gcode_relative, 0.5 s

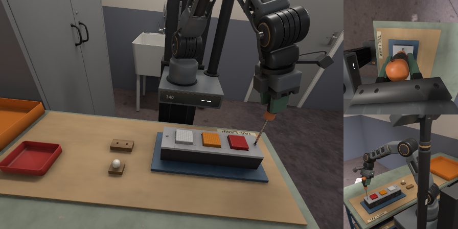R 468 236 239, -7 34 -94, 98 22 1, 33. Base. Camera 880 -28 461, -81 0 -58, -7 99 8

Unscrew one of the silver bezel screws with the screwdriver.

G91 G1 X4.9 Y4.0 Z-0.3 A0.0 B0.8 C60.9 S1.2
